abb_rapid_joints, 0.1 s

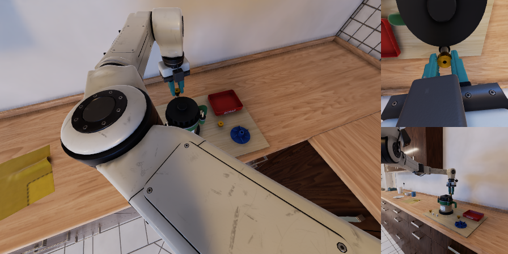R joints -46 82 89 61 -82 -87 155, 923 128 197, 0 0 -100, -18 98 0, 25. Torso joints 588. Base. Head -14 59. Camera 508 178 600, 50 -13 -86, -25 -97 0
MoveAbsJ [-46.0,81.8,88.7,60.6,-82.2,-87.1,154.7], vmax, fine, tool0;
g_MoveTo 24.9;
Set_torso [588.3];
Set_base [0.0,0.0,0.0];
Set_head [-14.3,58.8];

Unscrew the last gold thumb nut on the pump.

g_MoveTo 0.0;
Set_head [-14.2,58.7];
